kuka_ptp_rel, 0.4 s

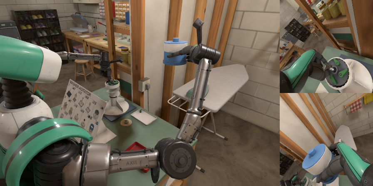R joints 81 39 -31 78 88 -66 58, 624 -152 523, 8 93 -37, 100 -9 -1, 91, tips 15 -11 123, 20 96 126, 3 95 126, -13 93 122, -28 94 107. L joints 118 51 -117 89 68 -85 96, 581 355 234, 0 1 -100, -53 -85 -1, 5, tips 15 -32 124, 15 -61 125, 7 -43 74, -10 -40 66, -22 -39 59. Torso joints 293. Base. Camera -12 -541 738, 61 61 -50, 71 -71 0

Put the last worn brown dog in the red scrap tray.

R: GRIP(76.2)
L: GRIP(0.5)
L: SET_thumb({thumb_x -1.1, thumb_y -5.7, thumb_z 0.0})
L: SET_index({index_x 1.4, index_y 3.4, index_z 0.0})
